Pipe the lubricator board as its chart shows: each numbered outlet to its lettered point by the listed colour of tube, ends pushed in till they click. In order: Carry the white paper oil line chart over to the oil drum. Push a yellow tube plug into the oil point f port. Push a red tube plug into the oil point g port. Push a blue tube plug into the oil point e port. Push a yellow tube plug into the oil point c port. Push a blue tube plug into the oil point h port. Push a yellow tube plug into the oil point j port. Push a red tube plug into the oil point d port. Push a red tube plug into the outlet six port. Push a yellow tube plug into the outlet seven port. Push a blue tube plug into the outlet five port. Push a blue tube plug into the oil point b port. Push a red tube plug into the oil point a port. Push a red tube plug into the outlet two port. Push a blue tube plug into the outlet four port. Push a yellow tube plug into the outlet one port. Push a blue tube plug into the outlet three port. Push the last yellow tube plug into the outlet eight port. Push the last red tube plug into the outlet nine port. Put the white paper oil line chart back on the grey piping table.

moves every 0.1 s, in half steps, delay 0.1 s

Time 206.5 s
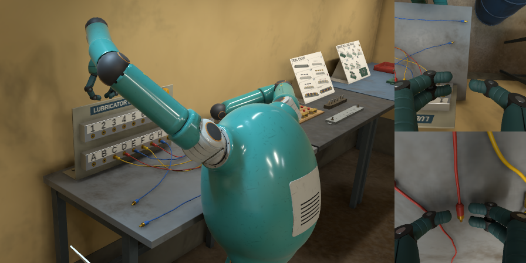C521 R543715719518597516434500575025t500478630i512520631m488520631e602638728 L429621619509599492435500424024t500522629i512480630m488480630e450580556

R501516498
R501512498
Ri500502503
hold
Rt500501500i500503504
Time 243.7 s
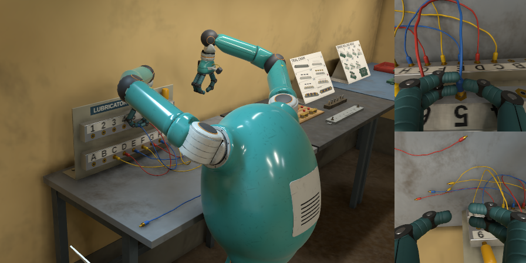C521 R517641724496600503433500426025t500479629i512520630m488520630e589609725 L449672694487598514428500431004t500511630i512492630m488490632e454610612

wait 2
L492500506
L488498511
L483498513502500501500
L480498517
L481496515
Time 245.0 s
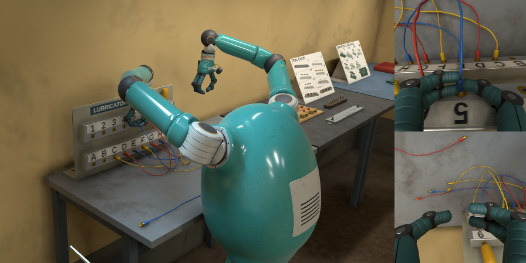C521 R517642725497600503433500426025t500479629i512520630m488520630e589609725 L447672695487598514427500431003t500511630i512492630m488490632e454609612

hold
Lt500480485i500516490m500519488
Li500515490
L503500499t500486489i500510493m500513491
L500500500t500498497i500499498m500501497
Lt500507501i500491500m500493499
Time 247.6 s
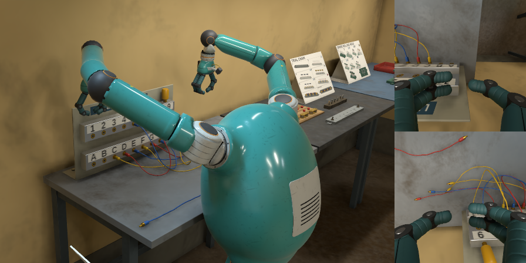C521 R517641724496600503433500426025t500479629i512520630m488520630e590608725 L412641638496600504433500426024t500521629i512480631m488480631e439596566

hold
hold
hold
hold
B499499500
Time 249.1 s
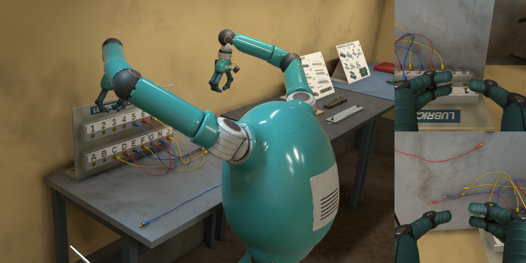C521 R540641736497600503432500427025t500479629i512520630m488520630e614609737 L434641649496600503432500427024t500521629i512480631m488480631e463596580

B486465498
B486466498
B487468498
B489471498
B490475498
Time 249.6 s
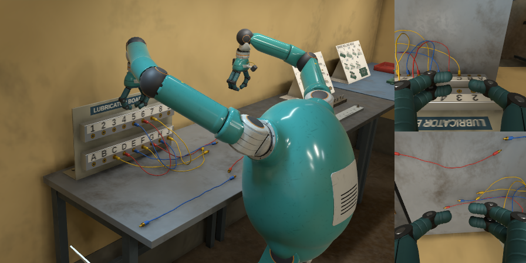C521 R559641745496600503432500427025t500479629i512520630m488520630e633609745 L453641660496600503432499427024t500521629i512480631m488480631e480596589

B492480499
B494485499
B496490499
hold
hold
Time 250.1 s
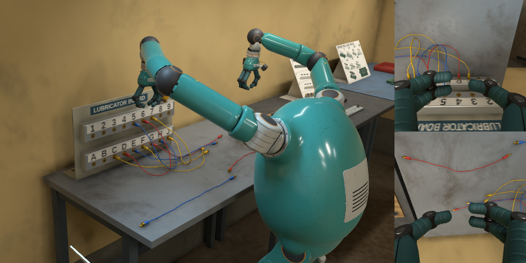C521 R568641749496600503431500427025t500479629i512520630m488520630e640609749 L461641664496600503431499427024t500521629i512480631m488480631e487596593

hold
hold
hold
hold
hold
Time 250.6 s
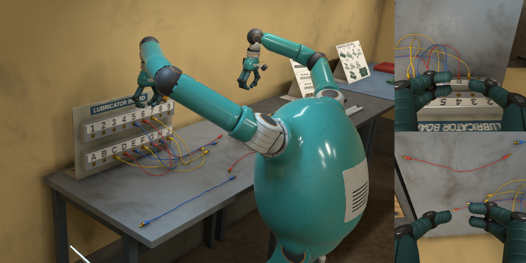C521 R568641749496600503431500427025t500479629i512520630m488520630e640609748 L461641664496600503431500427024t500521629i512480631m488480631e486596593

hold
E506499
E527496
E558491
E590486
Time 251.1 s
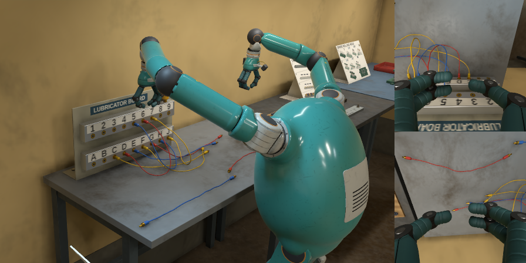C521 R568641749496600503431500427025t500479629i512520630m488520630e640609749 L461641664496600503431500427024t500521629i512480631m488480631e487596593

E609483
E609483
E590486
E556492
hold
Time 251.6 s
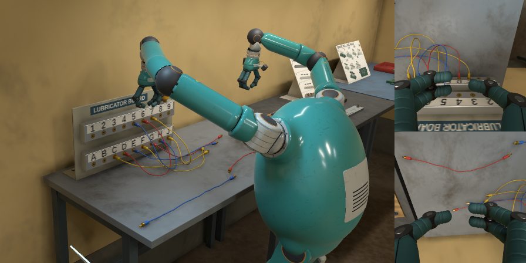C521 R568641749496600503431500427025t500479629i512520630m488520630e640609749 L461641664496600503431500427024t500521629i512480631m488480631e487596593

hold
hold
hold
hold
hold
L505528459501476502500
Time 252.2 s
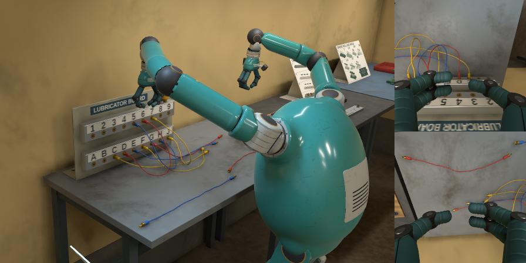C521 R568641749496600503431500427025t500479629i512520630m488520630e640609749 L461641664496600503431500427024t500521629i512480631m488480631e487596593

L508558417504454505500
L510570398505446506500
L509568401504446505500
L512570405502444506500
L511568407500446507500
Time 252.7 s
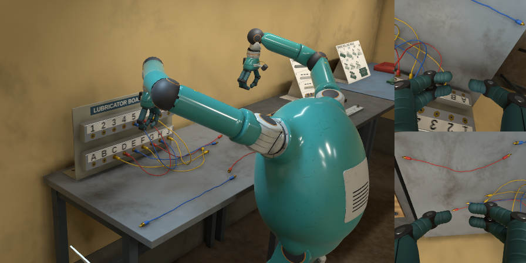C521 R568641749496600503431500427025t500479629i512520630m488520630e640609749 L463657642490599503468500405024t500521629i512480631m488480631e485600571

L510570406500446507500
L510568406502444506500
L511568403499444506500
L510568406498446507500
L511568407498446507500
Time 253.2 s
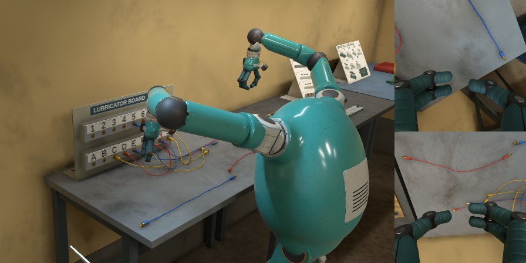C521 R568641749496600503431500427025t500479629i512520630m488520630e640609749 L466678614483598496524500403024t500521629i512480631m488480631e492608545

L510568406498446507500
L510568406496446505500
L510570408496448505500
L508578420496452505500
L507582432498460504500
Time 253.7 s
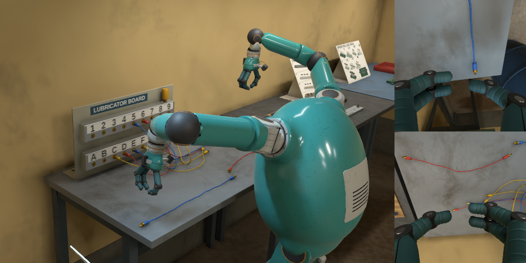C521 R568641749496600503431500427025t500479629i512520630m488520630e640609749 L469698588483597484568500427024t500521629i512480631m488480631e500613532

L504552462498478501500
hold
L500500500
hold
L499504498
L499530488
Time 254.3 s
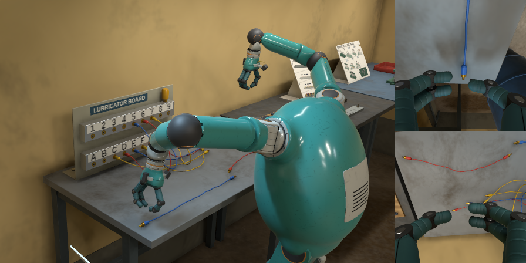C521 R568641749496600503431500427025t500479629i512520630m488520630e640609749 L469705583484597482575500434024t500521629i512480631m488480631e500613532

L497556480
L498554484
L500540493
L502526499
L500516500
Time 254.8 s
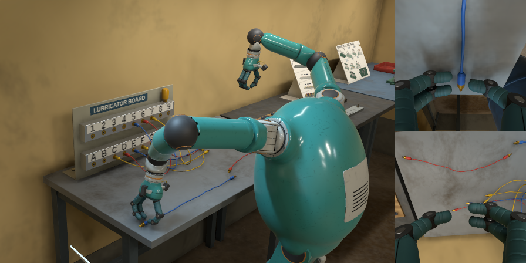C521 R568641749497600503431500427025t500479629i512520630m488520630e640609749 L469716580484597482575500433024t500521629i512480631m488480631e497616534

L500508500
L502506499i500498502
hold
Li500497503
Lt500496500i500501503m500504500
L503506498t500495500i500503502m500505500
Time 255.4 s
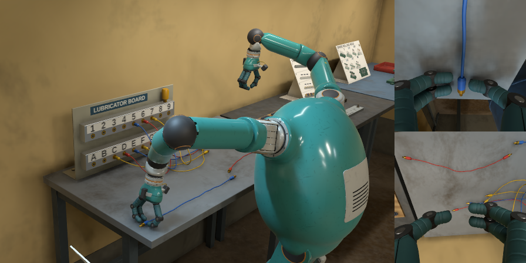C521 R568642749497600503431500427025t500479629i512520630m488520630e640609749 L468717580484597483575501433023t500521629i512482628m488480631e497616534

L505506496m500505500
Lt500497500i500503502m500505500
Lt500497500i500503502m500505500
Lt500497500m500505500
Lt500497500i500503502m500505500
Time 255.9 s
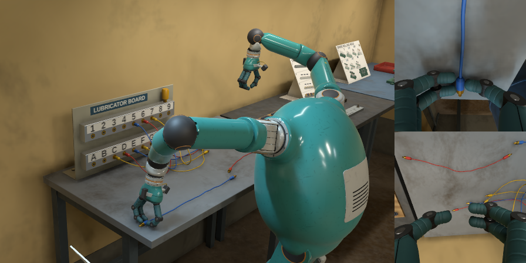C521 R568642749497600503431500427025t500479629i512520630m488520630e640609749 L469717580484597483575501433011t500515629i512486628m488488631e497616534

Lt500501500m500500499
Lt500502500i500503502m500499500
hold
Li500503502
Lt500496498i500500501m500503499
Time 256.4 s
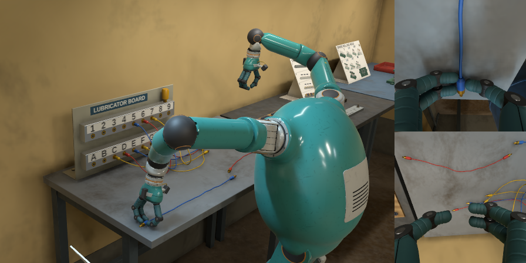C521 R568641749496600503431500427025t500479629i512520630m488520630e640609749 L469717580484597483575501433010t500516630i512490629m488488631e497616534

Lt500488494i500505498m500509495
Lt500482488i500510494m500514491
Lt500482488i500513493m500514491
Lt500482488m500516491
hold
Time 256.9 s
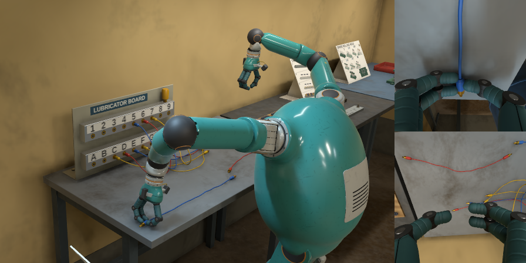C521 R568641749496600503431500427025t500479629i512520630m488520630e640609749 L469717580484597483575501433006t500512628i512489628m488489630e497616534

Li500514493
hold
hold
L500482500497502500500
L496454508497506500500
L487426529500516500500t500483488i500514493
